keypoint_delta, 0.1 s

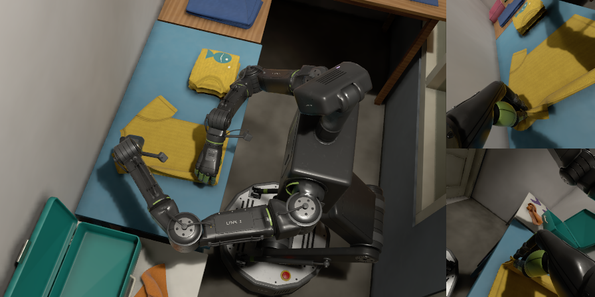R 56 1404 606, -4 98 -18, -24 -19 -95, 0, tips 15 39 124, 22 51 126, 2 47 124, -13 47 121, -28 49 110. L -202 1363 657, -15 98 -13, -7 -14 -99, 0, tips 14 -40 125, 22 -51 126, 3 -50 126, -13 -47 122, -28 -49 109. Base. Camera 2234, 6 89 46, 100 -7 0

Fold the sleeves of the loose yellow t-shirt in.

R502501511498498491498497491t505534482i496478489m502492496r500501500l500500500 L509500524490497494493499493t505465482i497521490m501509495r500500500l500500500 B500500500
